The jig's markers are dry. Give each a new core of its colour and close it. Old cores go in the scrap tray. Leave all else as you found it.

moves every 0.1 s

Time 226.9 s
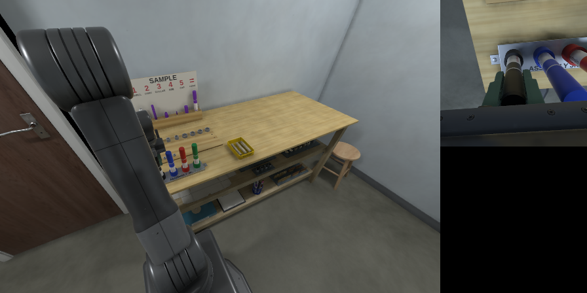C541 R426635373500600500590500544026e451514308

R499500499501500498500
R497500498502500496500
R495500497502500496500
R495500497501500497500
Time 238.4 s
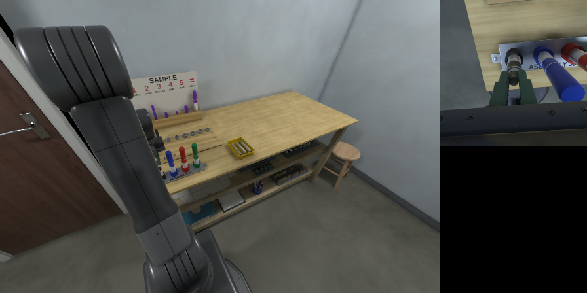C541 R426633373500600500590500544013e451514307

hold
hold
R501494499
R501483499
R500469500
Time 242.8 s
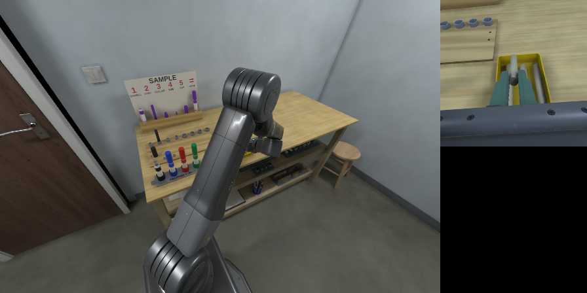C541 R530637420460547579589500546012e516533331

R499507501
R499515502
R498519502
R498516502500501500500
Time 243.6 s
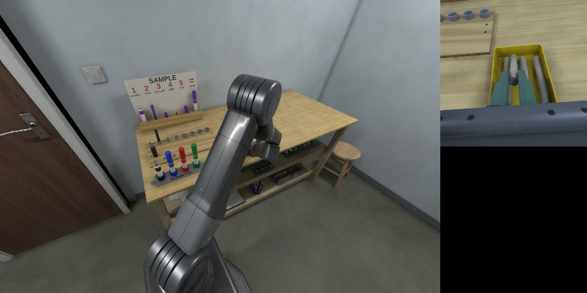C541 R530645421461547579589500545012e519538335

R500499500500500500521
hold
hold
hold
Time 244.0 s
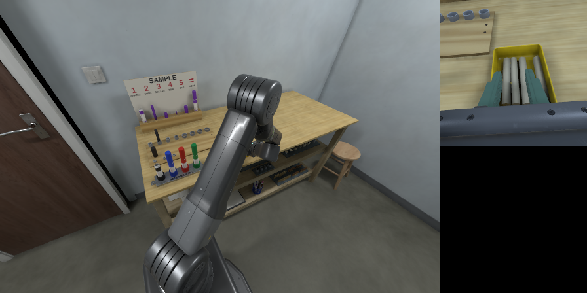C541 R530645421460547579589500545033e519538335

R497499499
R489498501498500499500
R479497503496500498500
R466495505493500496500
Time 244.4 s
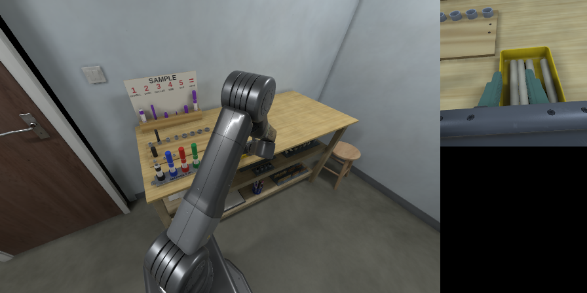C541 R524644422461551577589500545033e515536336

R456494507491500495500
R451492508490500495500
R450493507489500495500
R450493507489500494500
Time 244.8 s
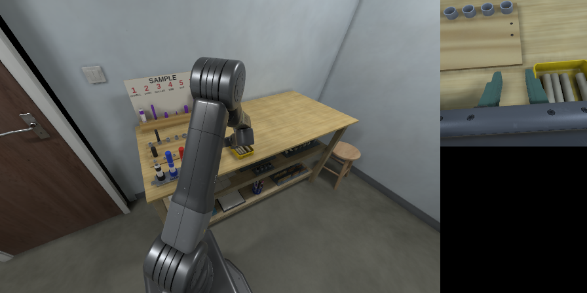C541 R503641426466565567589501545033e498529335

R450492508489500494500
R450492507489500494500
R450492507489501494500
R450492507489501495500
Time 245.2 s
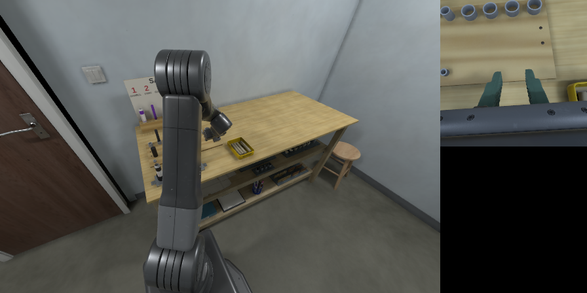C541 R482638430472578556590500545033e481525334

R450492507489500495500
R451492507489500494500
R451492506489501494500
R450492506489501495500
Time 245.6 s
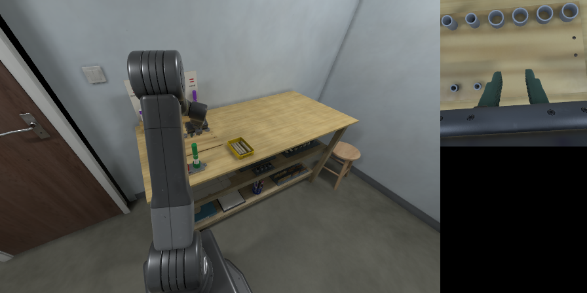C541 R460635433479589541590500544033e467525335

R451492506489500495500
R451492506489500494500
R451491506489501494500
R450491506489501495500
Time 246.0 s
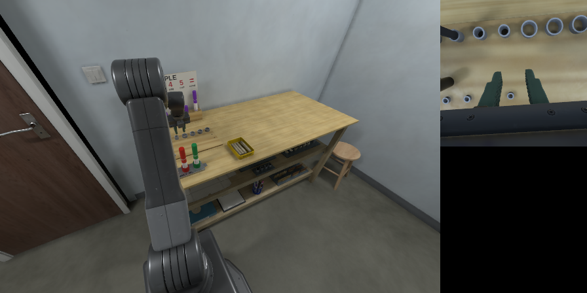C541 R439632436488596526590500544033e455530339

R451491507489500495500
R451491507489500495500
R451492506489500495500
R452493506490500495500
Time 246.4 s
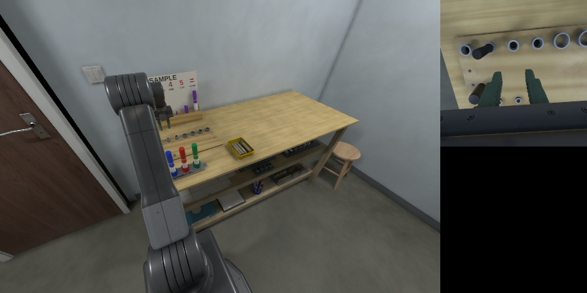C541 R418628440496599510590500544033e442540347

R456495506491500496500
R466500504493500497500
R479503502495500498500
R490503500
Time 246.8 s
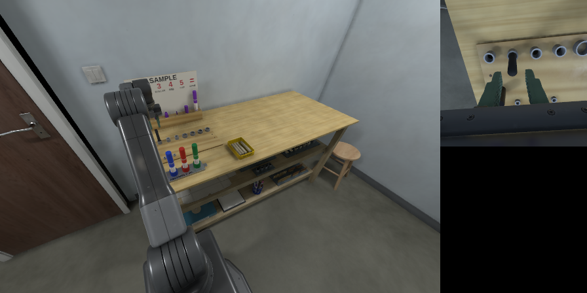C541 R405629441500600500590500543033e432552354

hold
hold
hold
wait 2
R501499500
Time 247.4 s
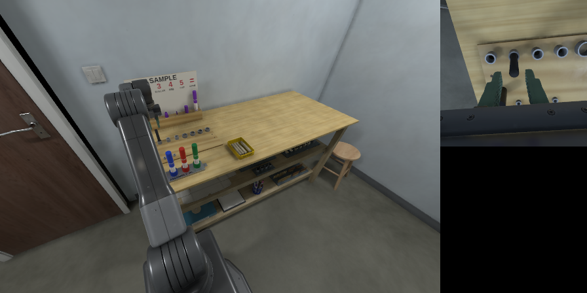C541 R404629441500600500590500543033e432553354

R502499500
hold
hold
hold
R500506498
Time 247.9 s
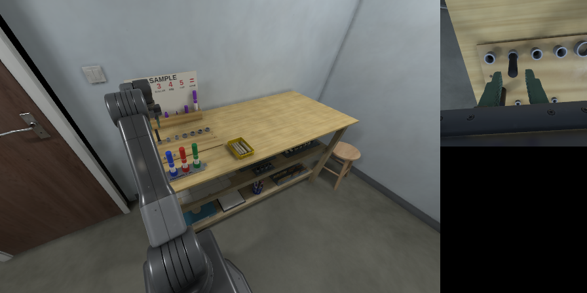C541 R405629442500600500590500543033e432553354

R500512498
R500515498
R500513499
R500508499
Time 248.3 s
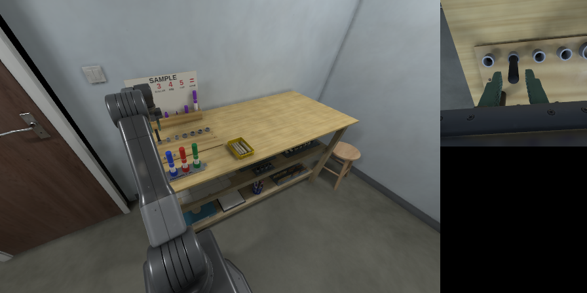C541 R405635441500600500590500543033e431554355

hold
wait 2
R501499499500500500479
hold
hold
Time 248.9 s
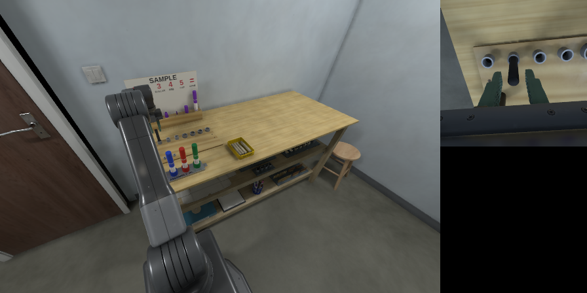C541 R405636441500600500590500543033e431555355

hold
hold
R500499499500500500496
hold
hold
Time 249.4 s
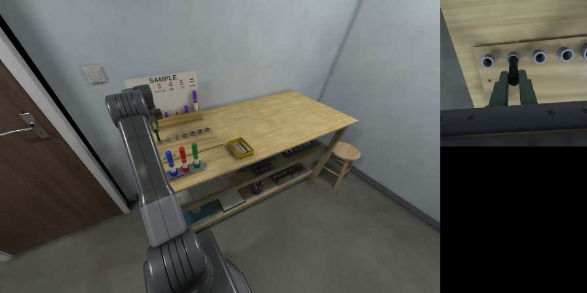C541 R405636441500600500590500543014e431555355

R501497499
R501489499
R501480499
R501475494
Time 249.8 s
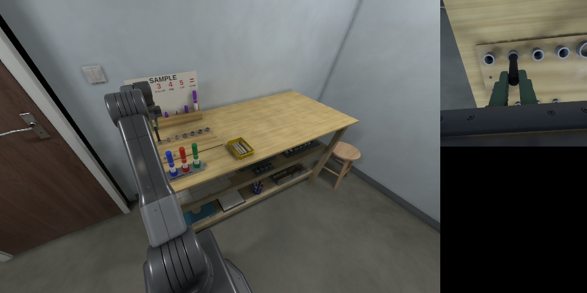C541 R405630441500600500590500543014e432553354

R503475487
R506475473
R510477460
R511478452
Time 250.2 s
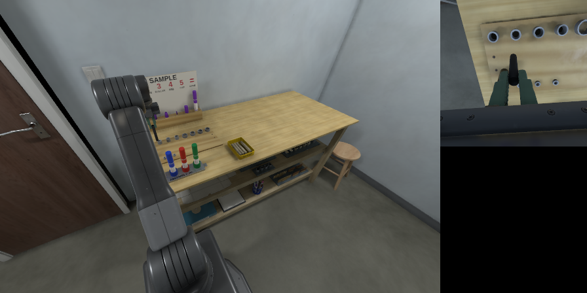C541 R408620428500600500590500543014e435541345

R512481451
R512482451
R512483450
R513484450
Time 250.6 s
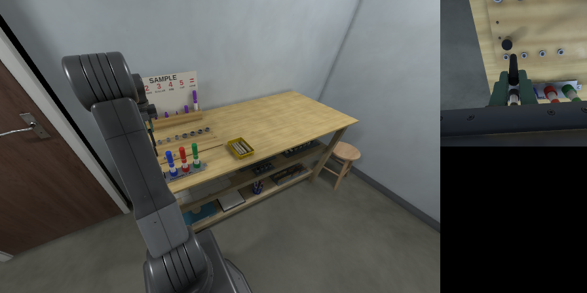C541 R413613407500600500590500543014e442525327

R515486450
R517489450
R519491450
R520494452
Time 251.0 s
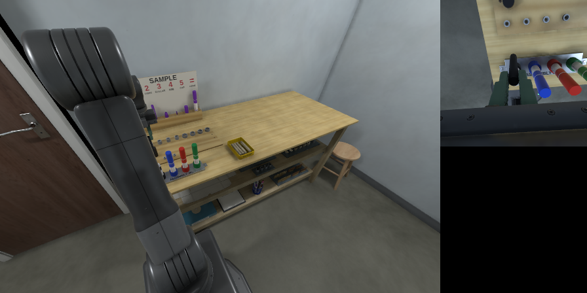C541 R420609386500600500590500543014e451515309

R521497456
R517499466
R511499476
R505499488
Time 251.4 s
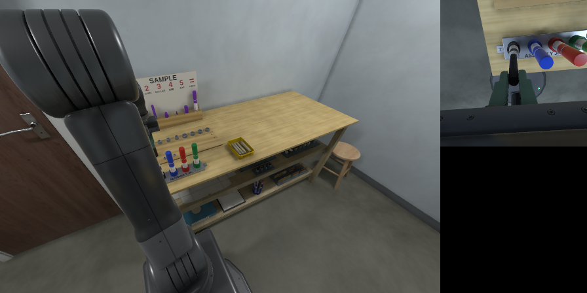C540 R426608373500600500590500543014e459510297

hold
R501500500
hold
hold
R501504499
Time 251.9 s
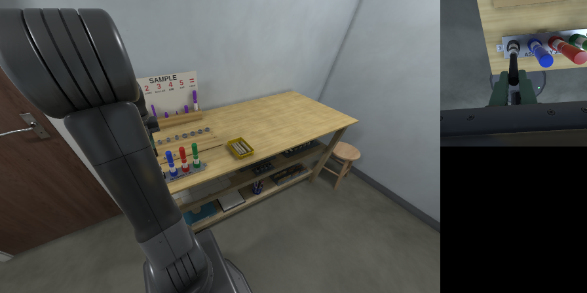C541 R426608373500600500590500543014e459510296

R501510499
R501513500
R500516500
R500524499
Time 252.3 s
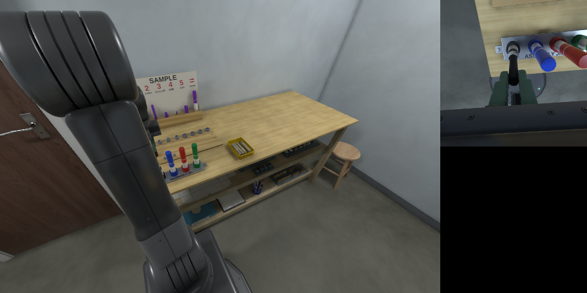C541 R427614373500600500590500543014e458510298

R500533499
R500536500
R500535500
R501527499
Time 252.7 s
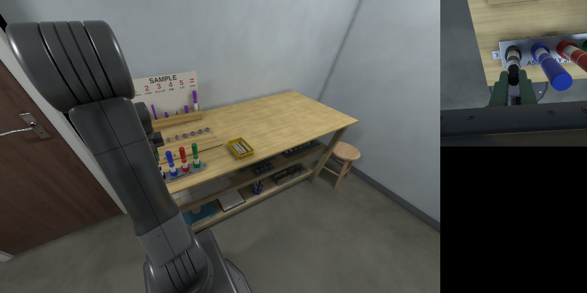C541 R426629373500600500590500543014e453513305

R501518499
R501512499
R500510500
R500513499
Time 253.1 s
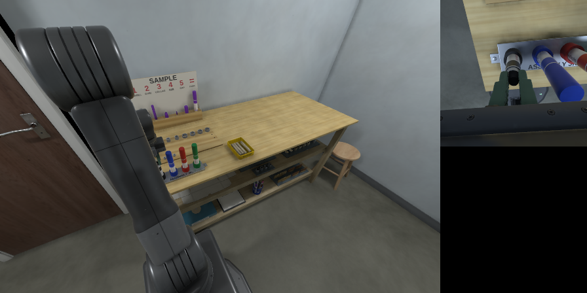C540 R426633373500600500590500544014e451514308

R500515499
R500509500
R500502500
R500501500
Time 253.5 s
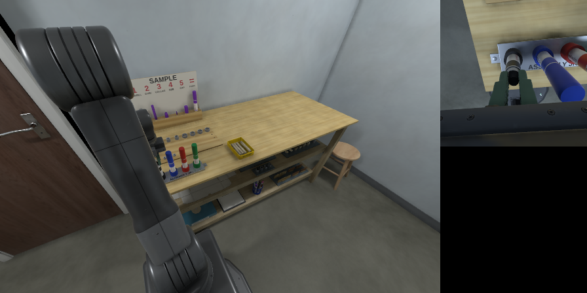C540 R426633373500600500590500543014e451514308

hold
hold
R500500500
hold
hold
hold
hold
hold
hold
hold
R500500500500500500527
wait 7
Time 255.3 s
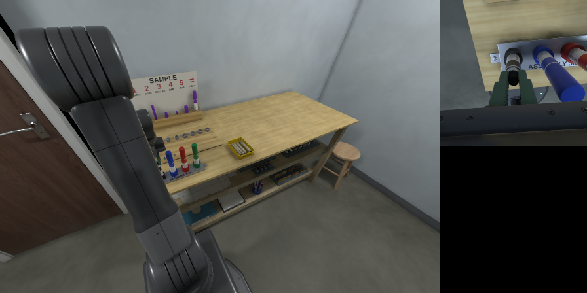C541 R426633373500600500590500543015e451514308

hold
hold
R500499501
R495501510
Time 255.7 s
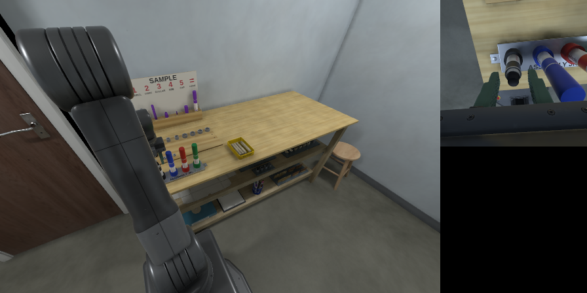C541 R426634373500600500590500543041e451514308

R489504522
R483506534
R479506543
R477507548
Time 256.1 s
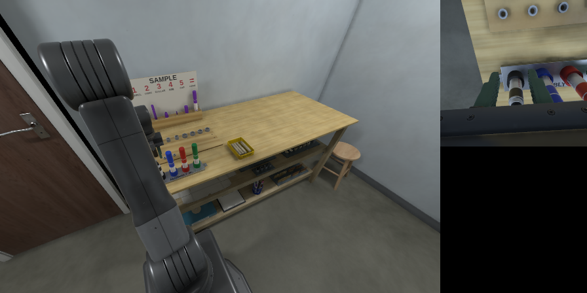C541 R420636387500600500590500543041e445520319

R477507548
R477507547
R478506543
R483505534
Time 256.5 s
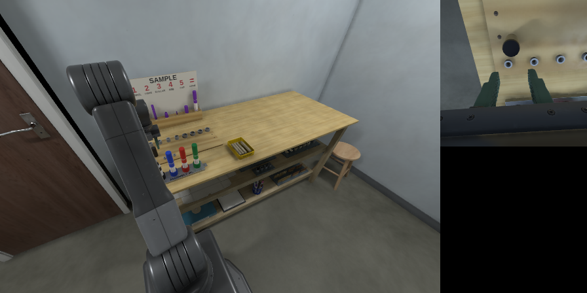C541 R410639407500600499590500543041e437531334

R489503522
R495501510
R499499502
hold
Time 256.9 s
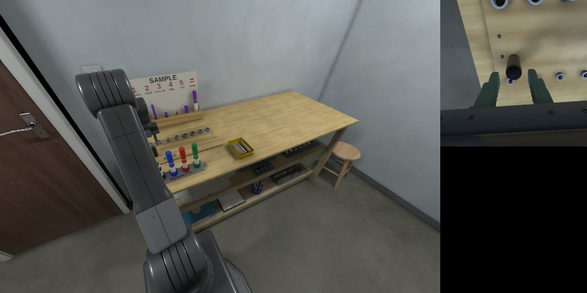C541 R407640413500600500590500543041e434535338

R501499499
R501501499
R501506499
R501513499
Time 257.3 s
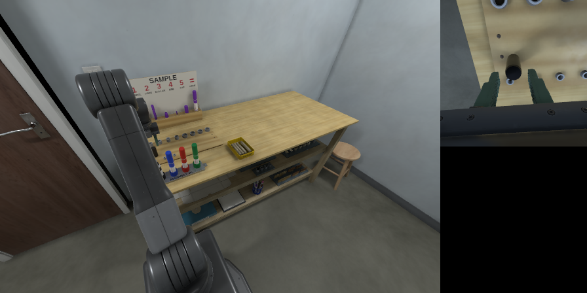C541 R407641413500600500590500543041e434536338

R500519500
R500521500
R500517499
R501512499
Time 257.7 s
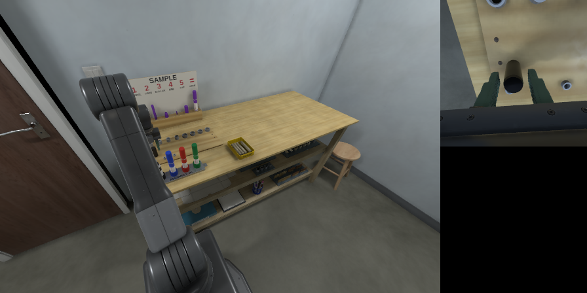C541 R407650413500600500590500543041e432539341

R501506499
hold
hold
R500499499501500500460
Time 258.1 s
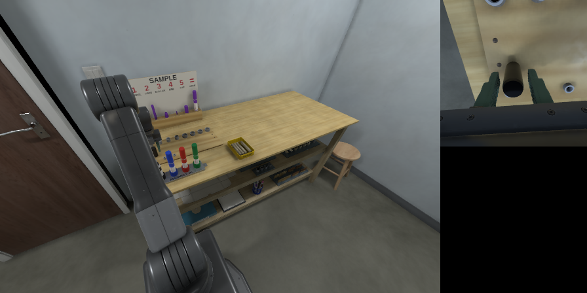C541 R407651413500600500590500543041e432540342

hold
hold
hold
hold
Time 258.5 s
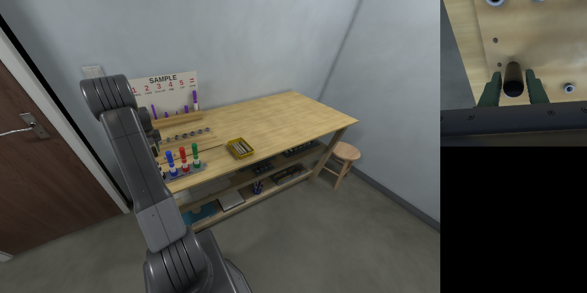C541 R407651413500600500590500543026e432539341

hold
hold
R501493499
R501484498
R503473494
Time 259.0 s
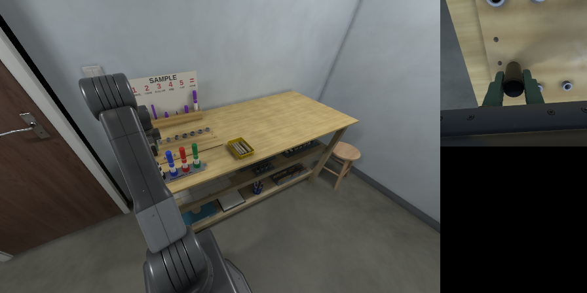C541 R407648413500600501590500543026e433538340

R507465487
R511462477
R515466469
R518472463
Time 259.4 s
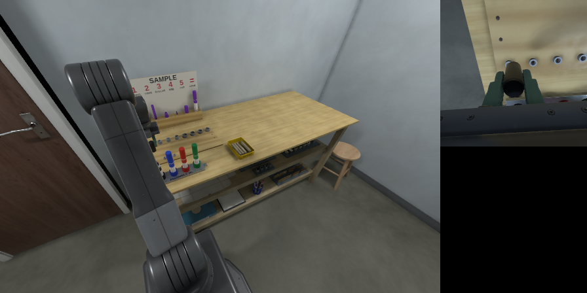C541 R411634404500600501590500543026e439527329

R520477460499500500500
R520480459
R520481459
R520482459
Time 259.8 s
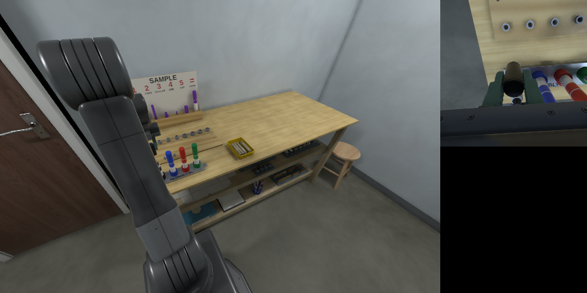C541 R419625387500600501590500543026e448517314

R520485461
R516491468
R511497478
R506501488
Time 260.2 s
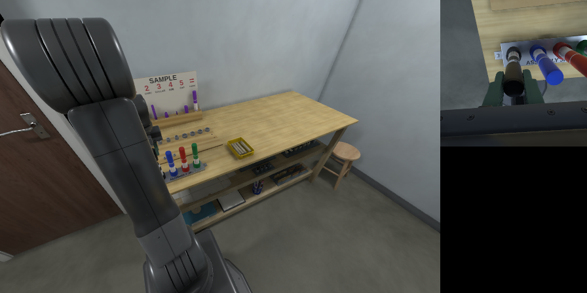C540 R426620374500600500590500543026e455512302

hold
R500500499
hold
hold
R500501500
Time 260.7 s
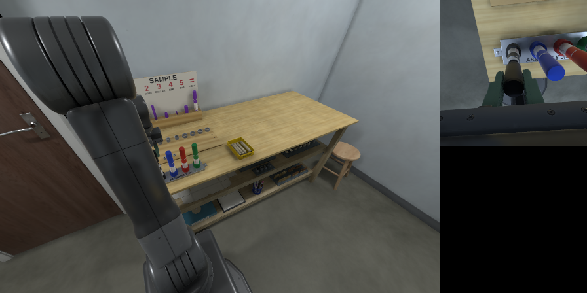C541 R426621373500600500590500543026e456511301

R501506500
R501512499
R501515499
R500516499
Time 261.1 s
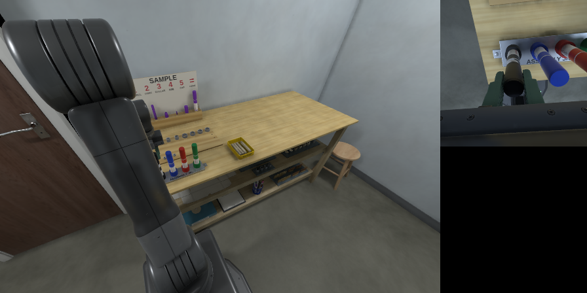C541 R427625373500600500590500543026e454512303

R500514500
R500511500
R501511500
R501514499
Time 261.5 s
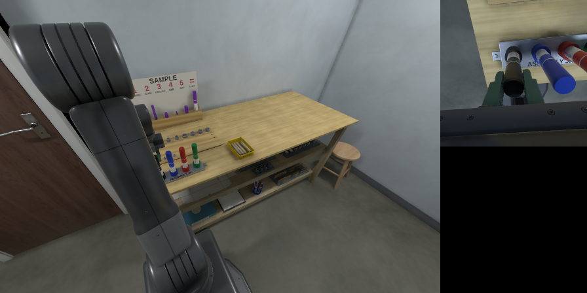C540 R426629373500600500590500544026e453513306

R501512500
R501508500
R501505500
R501503500
